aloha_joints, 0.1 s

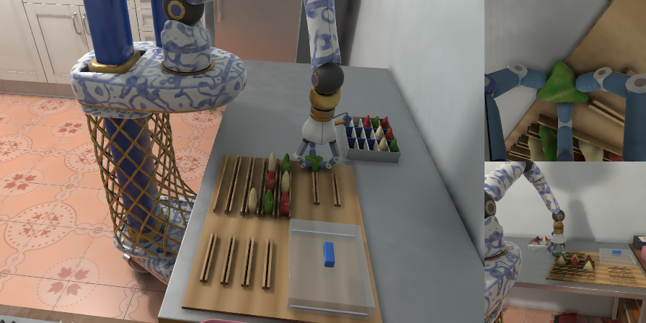R joints 7 53 -25 108 44 29 21, 451 -200 13, 0 -1 -100, 11 -99 1, 34, tips 0 -31 133, 19 11 133, -19 11 133. Torso joints 579. Base. Camera 354 -1044 629, -10 80 -60, 99 13 2
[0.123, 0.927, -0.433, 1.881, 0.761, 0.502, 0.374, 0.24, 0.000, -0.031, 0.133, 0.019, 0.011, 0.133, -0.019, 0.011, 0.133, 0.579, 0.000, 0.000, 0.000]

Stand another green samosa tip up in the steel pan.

[0.120, 0.921, -0.438, 1.883, 0.758, 0.507, 0.377, 0.14, 0.000, -0.029, 0.132, 0.016, 0.010, 0.131, -0.017, 0.009, 0.131, 0.579, 0.000, 0.000, 0.000]
